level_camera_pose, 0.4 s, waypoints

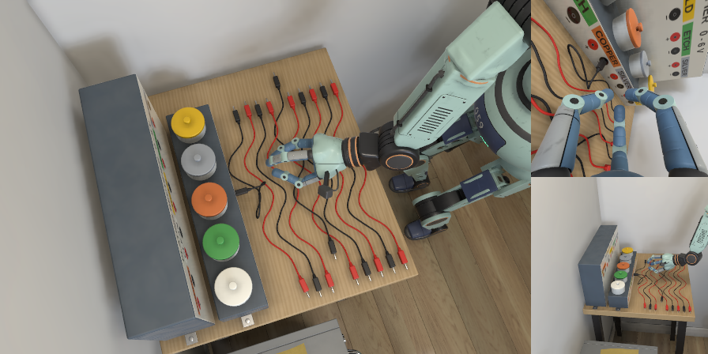R 3 928 357, -92 40 2, -25 -60 76, 20, tips 0 -18 147, 16 9 146, -16 9 146. Camera 1026, -2 94 33, 100 2 0
R501732339408540502475440576020t500500500i500500500m500500500

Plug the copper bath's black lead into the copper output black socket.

R502726351421551534503447585020
